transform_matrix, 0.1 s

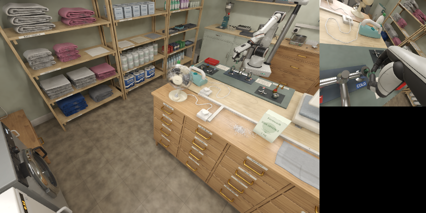R 488 -256 1005, 1 1 -100, 46 -89 0, 0, tips 24 53 154, 26 78 157, 9 64 89, -15 60 80, -31 59 73. Base. Camera 2167 -426 1662, -69 -29 -66, -40 91 2
matrix: 0.886 0.463 0.013 0.488 0.463 -0.886 0.011 -0.256 0.017 -0.004 -1.000 1.005; gripper: 0.000; thumb: 0.024 0.053 0.154; index: 0.026 0.078 0.157; middle: 0.009 0.064 0.089; ring: -0.015 0.060 0.080; little: -0.031 0.059 0.073
base: 0.000 0.000 0.000

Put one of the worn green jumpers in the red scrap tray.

matrix: 0.926 0.378 0.004 0.462 0.378 -0.926 -0.003 -0.302 0.003 0.004 -1.000 0.998; thumb: 0.025 0.060 0.151; index: 0.027 0.070 0.152; little: -0.030 0.059 0.073
